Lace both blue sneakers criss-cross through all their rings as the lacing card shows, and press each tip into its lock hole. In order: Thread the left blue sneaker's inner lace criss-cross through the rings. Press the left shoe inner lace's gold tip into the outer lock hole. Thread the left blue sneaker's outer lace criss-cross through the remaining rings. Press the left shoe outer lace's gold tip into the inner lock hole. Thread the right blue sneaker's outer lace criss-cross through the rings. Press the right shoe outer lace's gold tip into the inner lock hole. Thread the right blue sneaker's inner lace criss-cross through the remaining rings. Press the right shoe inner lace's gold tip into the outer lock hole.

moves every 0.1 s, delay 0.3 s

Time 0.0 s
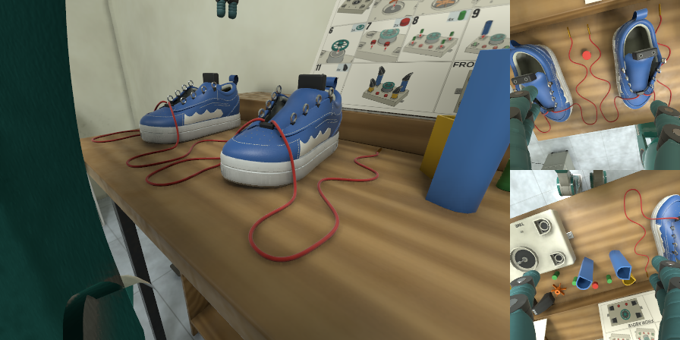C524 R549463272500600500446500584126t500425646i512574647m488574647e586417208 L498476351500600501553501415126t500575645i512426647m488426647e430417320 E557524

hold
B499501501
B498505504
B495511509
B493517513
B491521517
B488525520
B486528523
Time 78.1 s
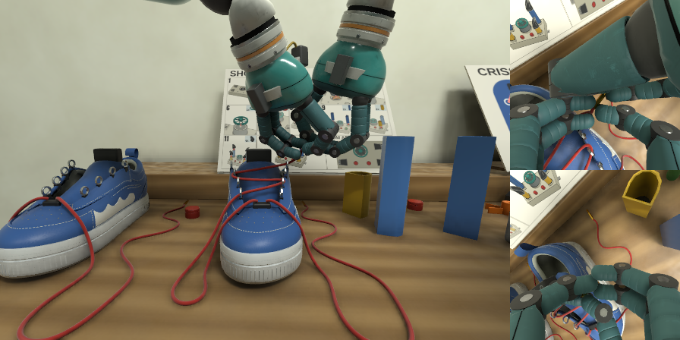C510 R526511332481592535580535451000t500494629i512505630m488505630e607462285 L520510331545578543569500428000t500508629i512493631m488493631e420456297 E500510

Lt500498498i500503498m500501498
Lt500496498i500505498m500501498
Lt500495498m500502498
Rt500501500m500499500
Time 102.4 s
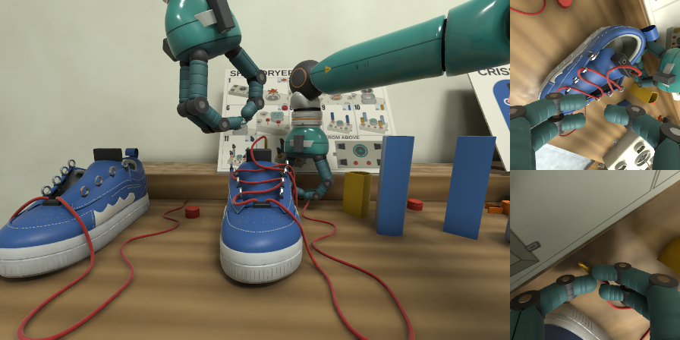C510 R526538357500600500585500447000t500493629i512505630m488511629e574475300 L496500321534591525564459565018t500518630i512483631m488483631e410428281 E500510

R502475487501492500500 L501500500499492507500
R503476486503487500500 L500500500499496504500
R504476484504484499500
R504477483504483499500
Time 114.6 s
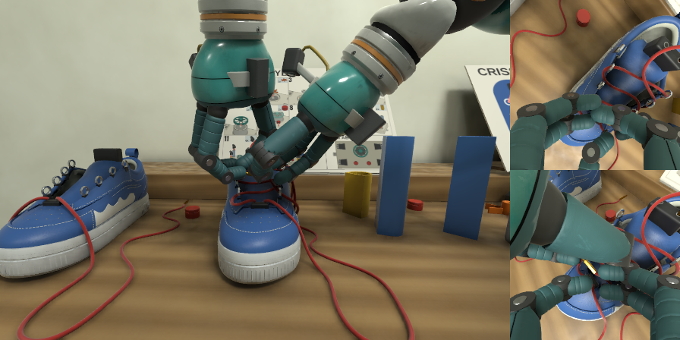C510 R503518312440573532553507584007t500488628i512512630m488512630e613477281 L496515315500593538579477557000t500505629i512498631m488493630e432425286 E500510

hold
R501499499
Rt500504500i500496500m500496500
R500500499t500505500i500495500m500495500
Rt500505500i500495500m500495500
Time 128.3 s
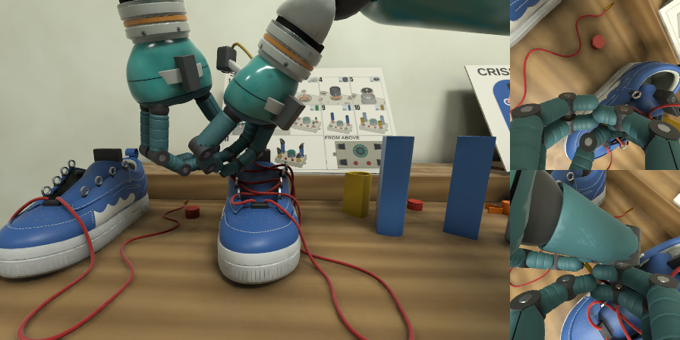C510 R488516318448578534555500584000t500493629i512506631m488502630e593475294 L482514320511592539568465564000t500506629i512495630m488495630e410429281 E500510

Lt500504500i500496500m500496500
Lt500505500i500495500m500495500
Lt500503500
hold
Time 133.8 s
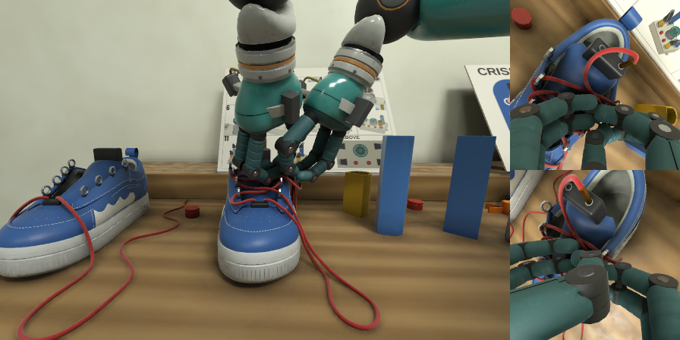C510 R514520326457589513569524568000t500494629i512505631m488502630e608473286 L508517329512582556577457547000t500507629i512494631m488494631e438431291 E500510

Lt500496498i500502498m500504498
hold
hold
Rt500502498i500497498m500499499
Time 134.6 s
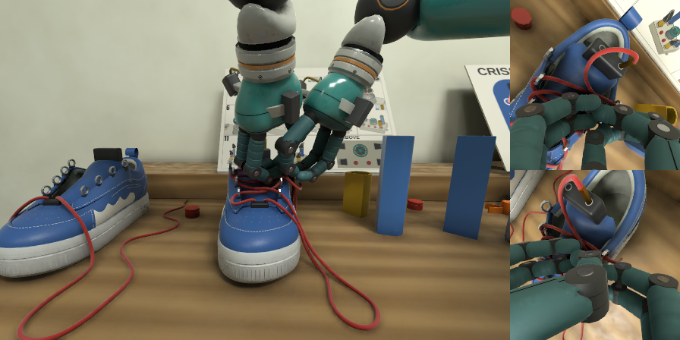C510 R514520326457589513569524568000t500494629i512505631m488502630e607473286 L508517329512582556577457547000t500506629i512497630m488495631e438431291 E500510

Rt500497500
Ri500501500
hold
R501498499
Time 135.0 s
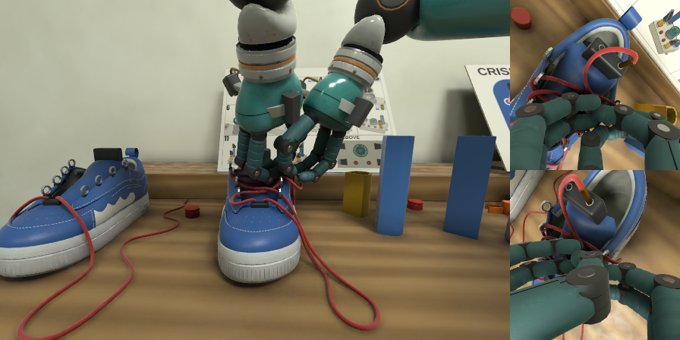C510 R514520326457589513569524568003t500489630i512510630m488509631e607473286 L509517329512582556577457547000t500506629i512497630m488495631e438431291 E500510

R504494498
R506493497502500501500t500497500i500504500m500504500
R506496497507500503500 L500500500501500502500
R506499499512499505500t500497500e518498485 L499500500501499503500
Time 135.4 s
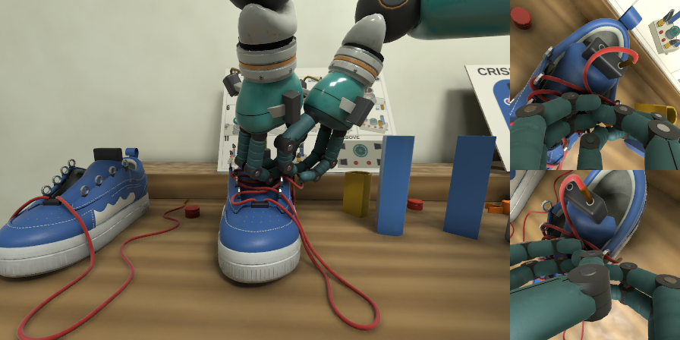C510 R515520325457589513569524568005t500488629i512510630m488510631e608472286 L509517329512582556577457547000t500506630i512497630m488495631e439431291 E500510

R506501500515498506500 L499500500501499504500
R505502500516498507500 L499500501500499504500
R505502499516498507500 L500500500500499504500
R505502500516499507500 L500500500501499504500
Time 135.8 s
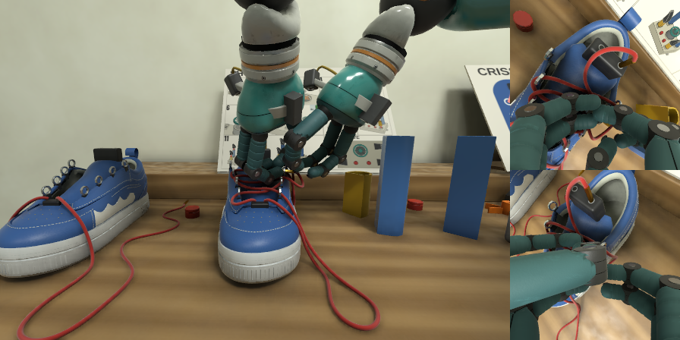C510 R517518325452584523568519571011t500485629i512514630m488514631e613471282 L508517329509582557578459547000t500506630i512497630m488496631e440430291 E500510

R505503500516499507500 L499500500501499504500
R505503500516498507500 L499500500500499504500
R505502500516498507500 L500500500500499504500
R504502499513499506500 L500500500501499503500
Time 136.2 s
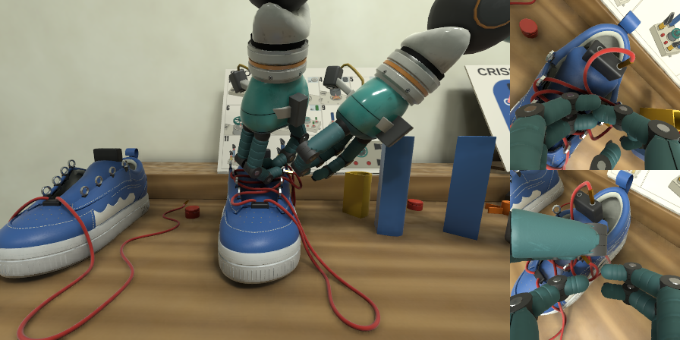C510 R519519325443571542565507576012t500485629i512514630m488514631e621474274 L508517329503582558580463548000t500506630i512497630m488496631e443430290 E500510

R502501499507499503500
hold
R500500501501500500500
hold
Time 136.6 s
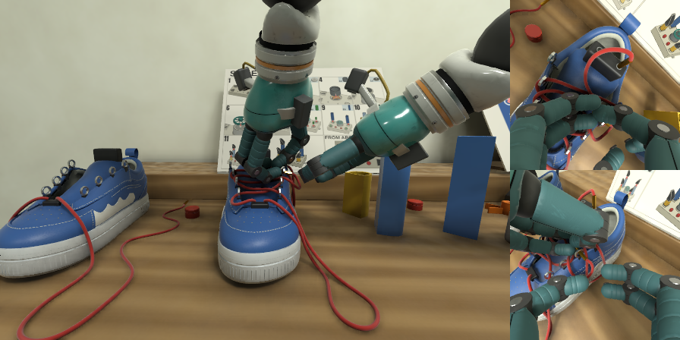C510 R521519325436556553563497578012t500485629i512514630m488514631e627479266 L508517329499581558581467548000t500506630i512497630m488496631e446429290 E500510

hold
L497499500
L493499500
L491499499
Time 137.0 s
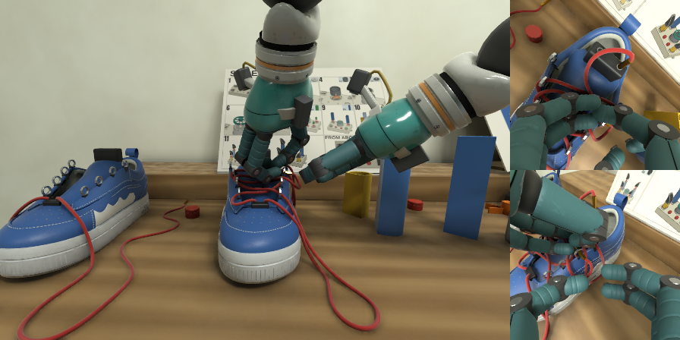C510 R521519325436555554562496578012t500485629i512514630m488514631e627480265 L508517329499581558581467548000t500506630i512497630m488496631e446429290 E500510

L492498499
L495495501
L498493502
L500495502
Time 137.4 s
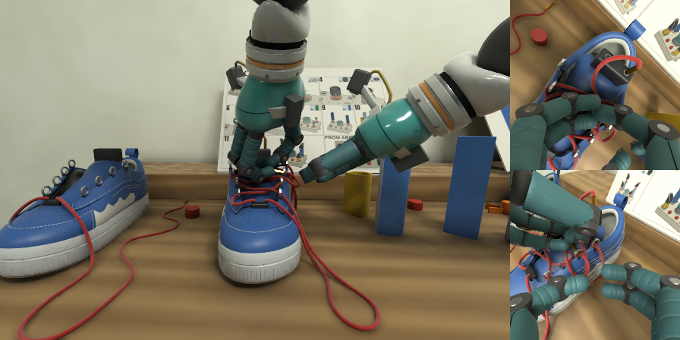C510 R521519325436555554562496578012t500485629i512514630m488514631e627480265 L505516329499581558581467548000t500506630i512497630m488496631e444429290 E500510

hold
hold
hold
hold
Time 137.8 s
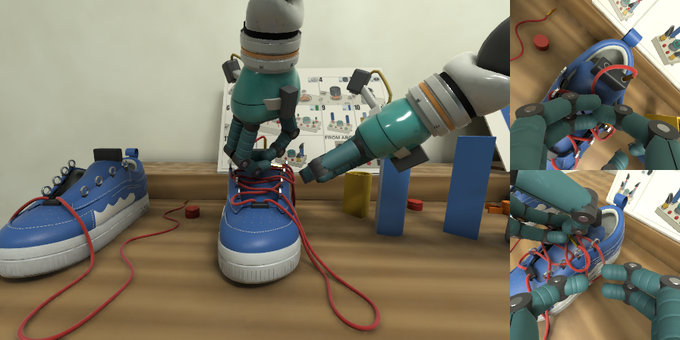C510 R521519325436555554562496578012t500485629i512514630m488514631e627480265 L504514330499581558581467548000t500506630i512497630m488496631e442428289 E500510

hold
hold
hold
hold
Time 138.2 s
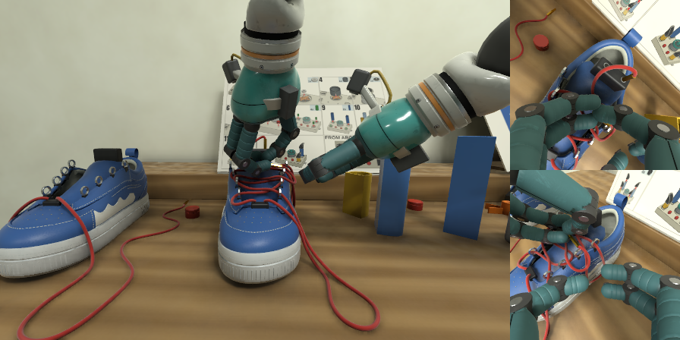C510 R521519325436555554562496578012t500485629i512514630m488514631e627480265 L504514330499581558581467548000t500506630i512497630m488496631e442428289 E500510

L499500499
L498500498
L498501498
L497501498
L496501498e498497498
L495500499
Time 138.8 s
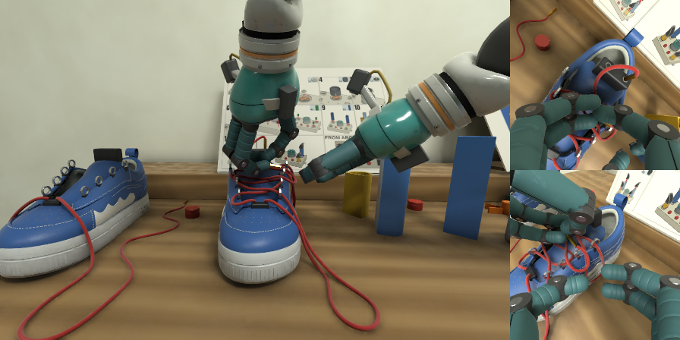C510 R521519325436555554562496578012t500485629i512514630m488514631e627480265 L503514329499581558581467548000t500506630i512497630m488496631e442428289 E500510

L494500500
R499499500500500499500 L494500500499500500500
R496496500498501497500 L495498499496500499500
R493493499497501494500 L496496498493500497500
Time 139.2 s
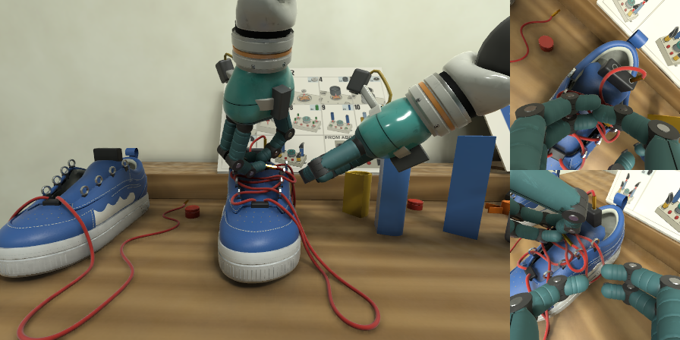C510 R521519325436555554562496578012t500485629i512514630m488514631e627480265 L502515328499581558581467548000t500506630i512497630m488496631e441427289 E500510

R491490498496501491500 L497494497491500496500
R489488497495502489500e482485523 L498493497489499495500
R488487497494502489500 L499492497488499495500
R489487498494502489500 L499493497489500495500
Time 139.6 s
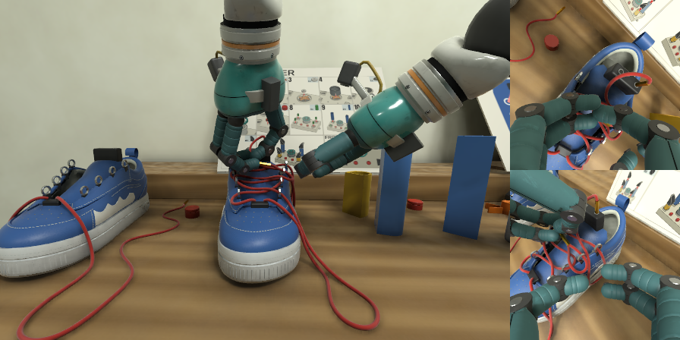C510 R519517325440560553563494578012t500485629i512514630m488514631e625478268 L500514328501585552580468551000t500506630i512497630m488496631e436427288 E500510

R494492499 L499496498494500497500
R498498500499500498500 L499499500498500499500
L501500500
R500500500
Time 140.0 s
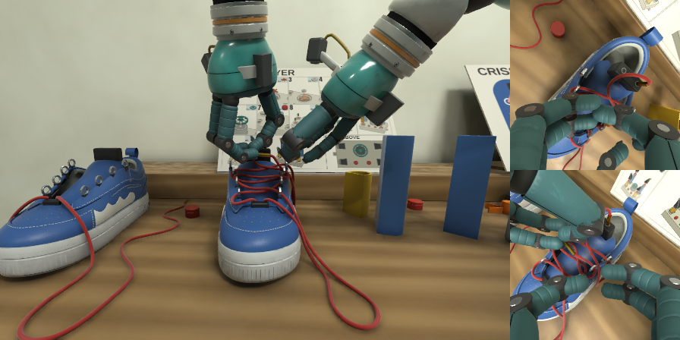C510 R515512324452573549564490576012t500485629i512514630m488514631e617472278 L499511326507592538578471556000t500506630i512497630m488496631e429428288 E500510

hold
R498499500t500501500m500499500
R491499498496499503500t500503499i500498499m500498499
R484499497491498505500t500502500i500498500m500498500
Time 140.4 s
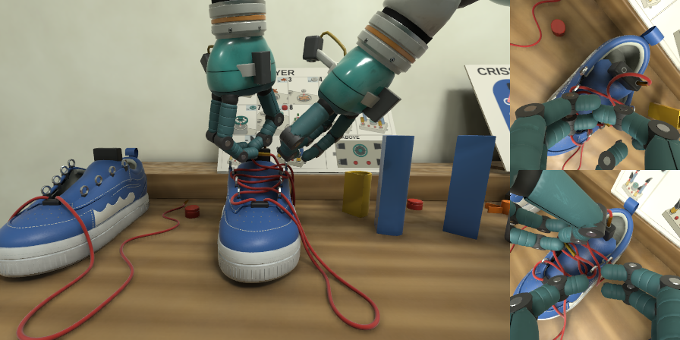C510 R515512324452573549564490577012t500485629i512514630m488514631e616471279 L499511326507592538577471556000t500506630i512497630m488496631e429428288 E500510

R483500498491498505500t500502499m500499499
R484502499494499504500t500503498i500498499m500497498
R489504501t500499500i500501500m500499500
R493505502499500501500t500500501i500499500m500499500
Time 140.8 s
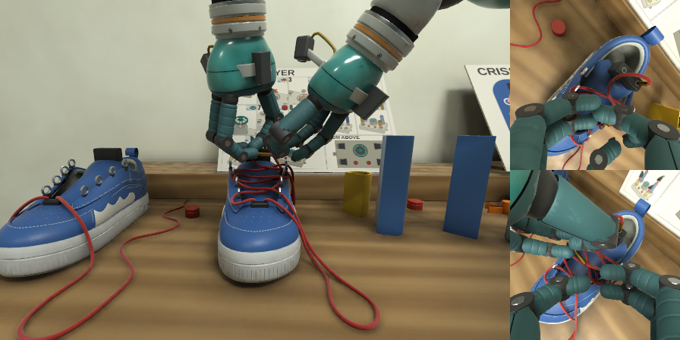C510 R510512323448575542562500578009t500487629i512513630m488512631e614472281 L499511326507592538577471556000t500506630i512497630m488496631e429428288 E500510

Rt500499502i500500501m500501501
R499502500
hold
R500500500
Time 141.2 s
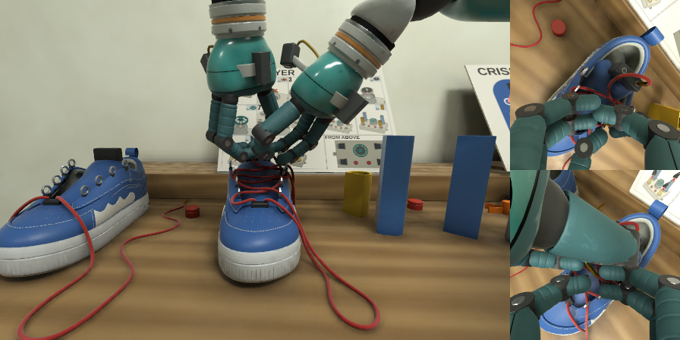C510 R505513323446575538562505578007t500487629i512512630m488511630e610474284 L499511326507592538577471556000t500506630i512497630m488496631e429428288 E500510

Rt500504500i500496500m500496500
Rt500505500i500495500m500495500
Rt500505500i500495500
Rt500504500i500495500m500495500
Rt500500499i500499499m500499500
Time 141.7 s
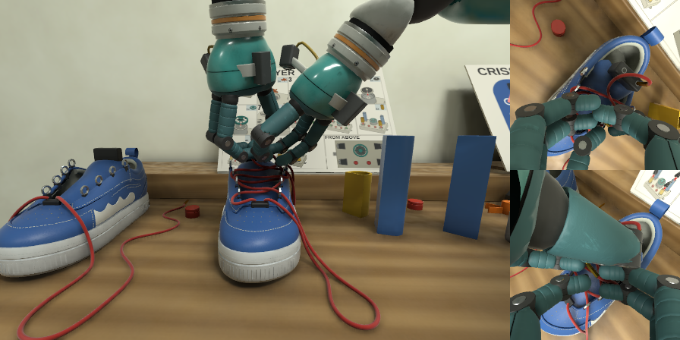C510 R505513323446575538562505578006t500488630i512512631m488511630e610474284 L499511326507592538577471556000t500506630i512497630m488496631e429428288 E500510

Rt500502498i500497498m500498499
Rt500503498m500498499
hold
hold
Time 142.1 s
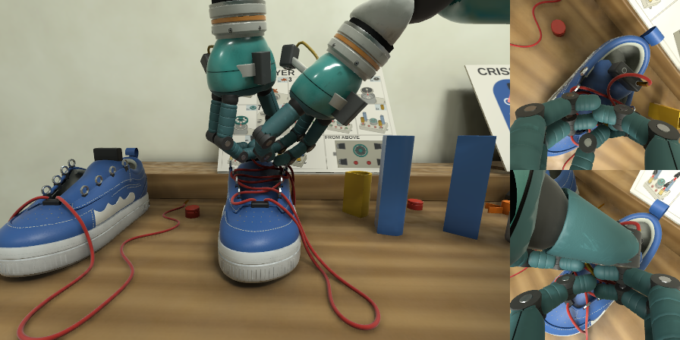C510 R505513323446575538562505578000t500493630i512507631m488506630e610474284 L499511326507592538577471556000t500506630i512497630m488496631e429428288 E500510

Li500501499m500502499
Lt500499500m500501500
Lt500501500i500499500m500499500
Lt500502500i500498500m500498500
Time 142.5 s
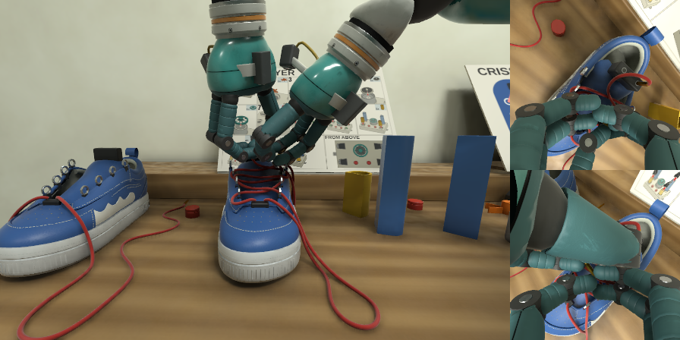C510 R505513323446575538562505578000t500493629i512507630m488504630e610474284 L499511326507592538577471556000t500506630i512497630m488496631e429428288 E500510

Lt500504500i500496500m500496500
Lt500505500i500495500m500495500
Li500493500m500494500
Lt500503500
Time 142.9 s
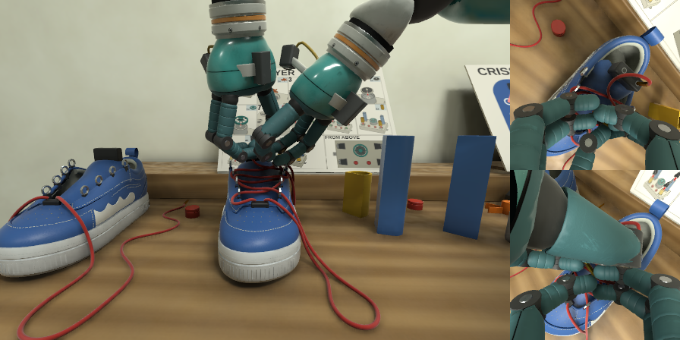C510 R505513323446575538562505578000t500493629i512507630m488504630e610474284 L499511326507592538577471556000t500508630i512496631m488495631e429428288 E500510

Ri500497499
hold
L499500500t500503500i500496500m500497500
R505500500499500499500 L496500501500501499500t500505500i500494500m500495500
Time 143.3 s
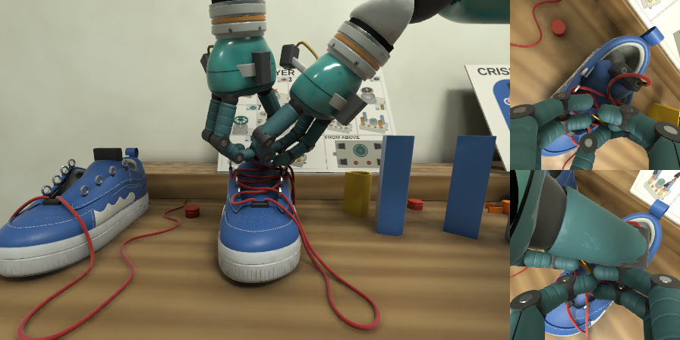C510 R505513323446575538562505578000t500493629i512507630m488504630e610474284 L499511326507592538577471556006t500512630i512489630m488489631e429428288 E500510

R508500500498502498500 L492500502501502498500i500495500
R502499502495505495500 L488500506502505494500e477502495
R494497502491508492500 L486500509503509490500
R489496503490510491500 L484500511504512489500
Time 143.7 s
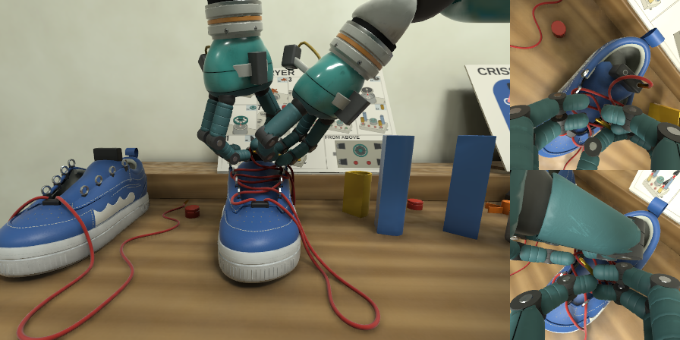C510 R507513323447576538562505578000t500493629i512506630m488504630e610474284 L498511326508592538578470555014t500516630i512485630m488485631e427428288 E500510

R488496503490511490500 L483501511504512489500
R490497503490511490500 L485501511504511488500
R490496503489510490500 L485501512503511488500
R489496503489510490500 L485501512503512488500
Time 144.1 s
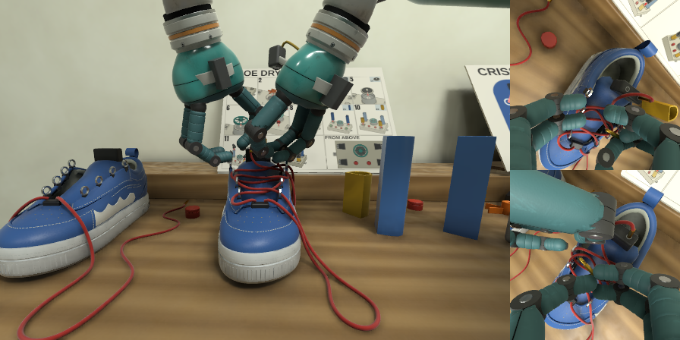C510 R505513324460585534572507569000t500493629i512506630m488504630e603471289 L492511330526588540580457542017t500518630i512483631m488483631e414431285 E500510

R489497503490510491500 L485501512504511489500
R492501503492508493500 L489504511504509491500
R495506504495505495500 L495507509503506494500
R498511505498503497500 L501511507501503497500
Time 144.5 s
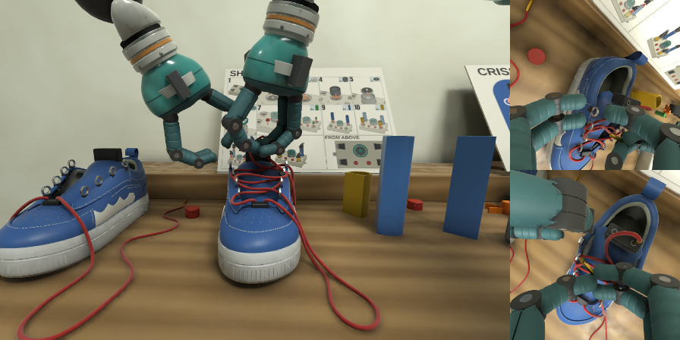C510 R501511325479595524583505556000t500493629i512506630m488504630e588466296 L486511335548579538577441526017t500518630i512483631m488483631e398440281 E500510

R500512506 L504513506
R501509504 L504509503
hold
hold
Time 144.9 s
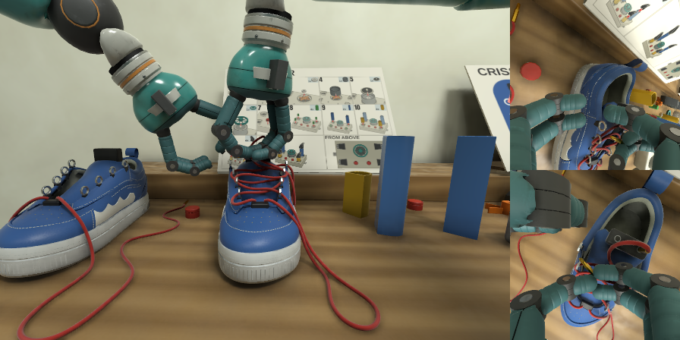C510 R499514327486597519587503549000t500493629i512506630m488504630e580465299 L485514339556574536574435519017t500518630i512483631m488483631e393446279 E500510

hold
hold
Le495510500
L501500500e492520501
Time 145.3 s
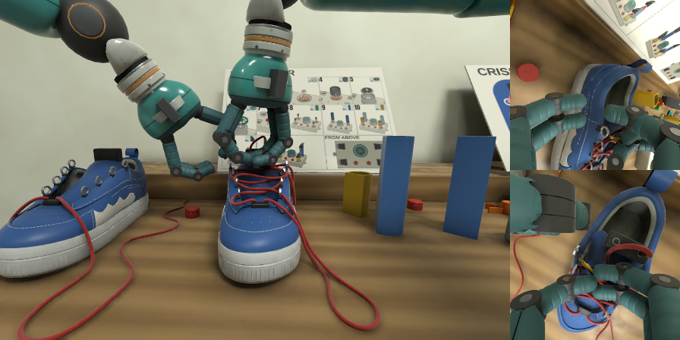C510 R499516328486597519587503549000t500493629i512506630m488504630e580466299 L485516339556574536574435519017t500518630i512483631m488483631e394447281 E500510

R499500500 Le492522501
Le493522501
Le493522501
Re501497499 Le493523501
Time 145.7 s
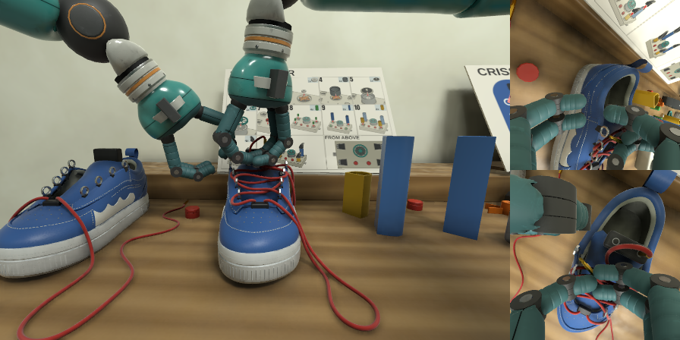C510 R499516328486597519587503549000t500493629i512506630m488504630e580466299 L486516339556575536574435519017t500518630i512483631m488483631e392451281 E500510

Le495522500
L501500500500500499500e496523500
Le498525501
Le498525500
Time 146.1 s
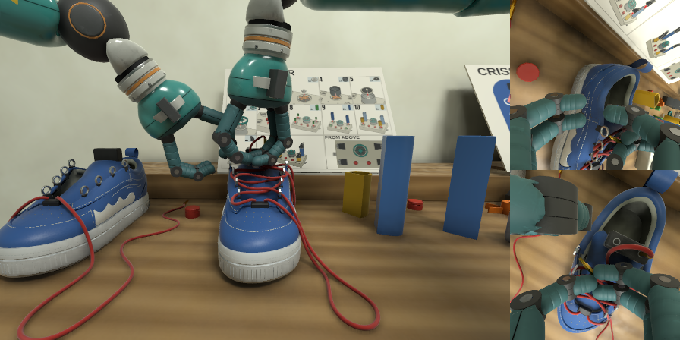C510 R499516328486597519587503549000t500493629i512506630m488504630e580466299 L485516339556575536574435519017t500518630i512483631m488483631e390461281 E500510

Le499522500
hold
hold
hold
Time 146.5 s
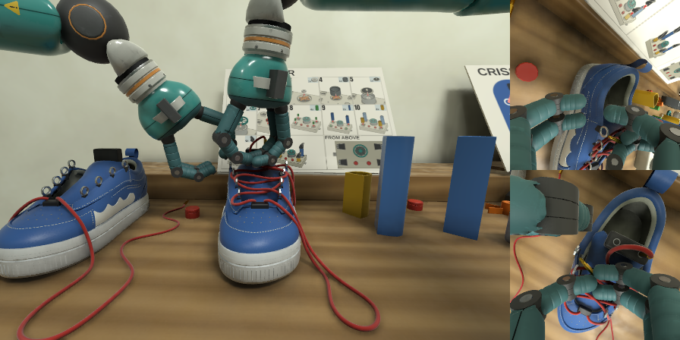C510 R499516328486597519587503549000t500493629i512506630m488504630e580466299 L486516339556574536574435519017t500518630i512483631m488483631e388472281 E500510

hold
R500501501503499500500
R499502502506498500500
R499503502506498499500
R499503502506498499500
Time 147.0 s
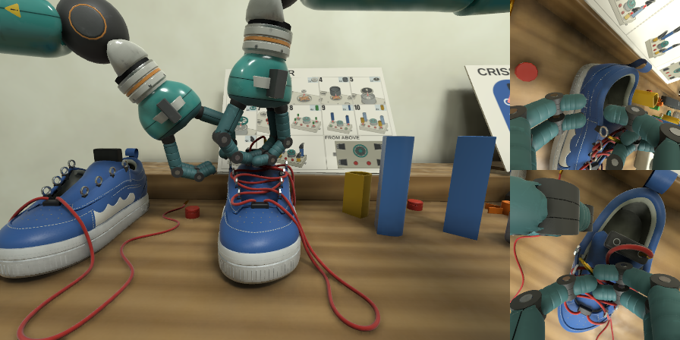C510 R499516328486597519587503549000t500493629i512506630m488504630e580466299 L486516340556574536574435519017t500518630i512483631m488483631e388474281 E500510

L501500498502502499500
R499501500 L503500495503504497500t500494500i500504500m500505500
R497501501501500500500 L504498493502503498500i500505500
R493501502501501499500 L504496492i500505500m500505500
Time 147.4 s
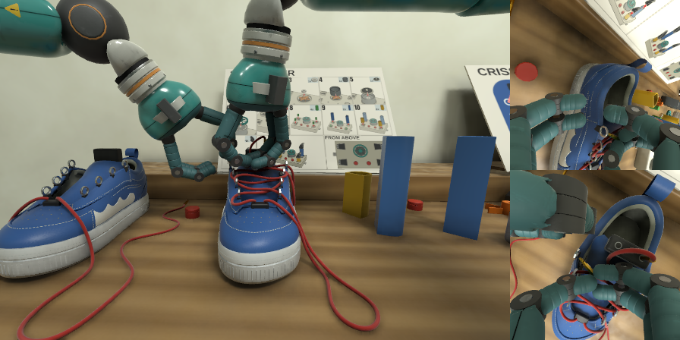C510 R498517329486595527585497552000t500493629i512506630m488504630e580466299 L486516340556574536574435519017t500518630i512483631m488483631e388474281 E500510

R491500502499505498500 L504497493t500500499i500501500m500501499
R491500502498509497500 L504500496t500498498i500502499m500503498
R493500501498510497500 L504502498t500500499m500502499
R495500501498507498500 L504503499t500497499i500503499m500504499
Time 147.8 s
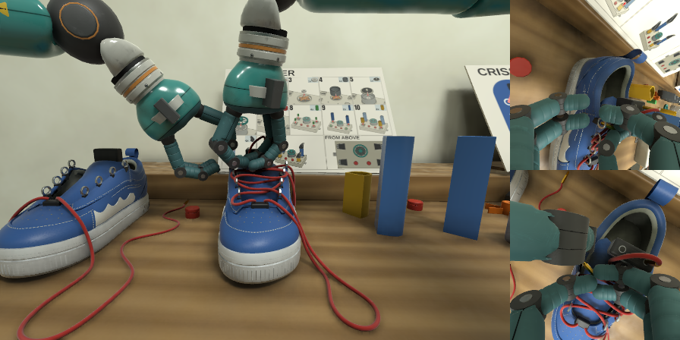C510 R497517329487595529585496552000t500493629i512506630m488504630e578466299 L487515337559572536573433514008t500512630i512487631m488488631e387475280 E500510

R498500500499504499500 L503502500t500495497i500505498m500505498
L501501500t500500501i500501500m500500501
Lt500502502i500499501m500497501
hold
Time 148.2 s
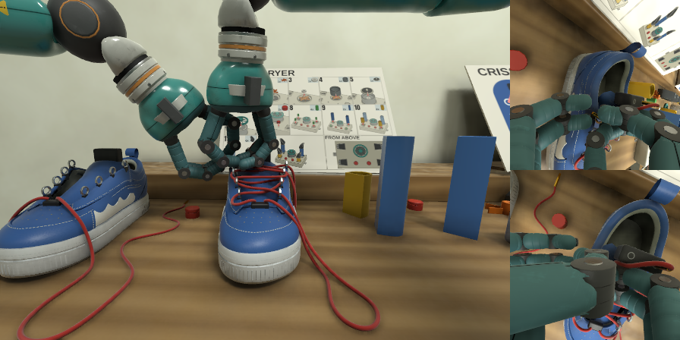C510 R494517330494596527591494541000t500494629i512506630m488504630e571465300 L489516336559572536573433514005t500511628i512489630m488490630e388475281 E500510

Rt500501499i500498499 Lm500498501
hold
hold
hold
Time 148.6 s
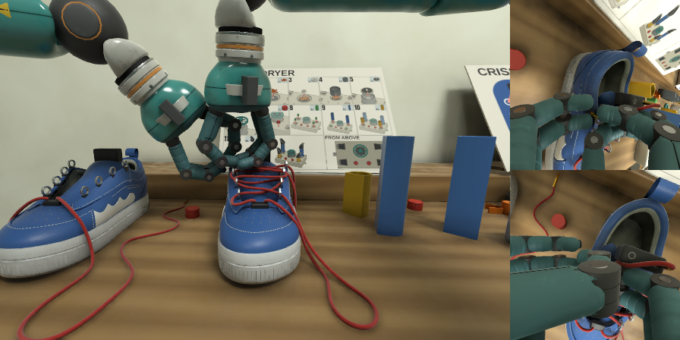C510 R494517330495596527592494540000t500494629i512506630m488504630e571465300 L489516336559572536573433514004t500511629i512490630m488490630e388475281 E500510

hold
hold
hold
L500499500
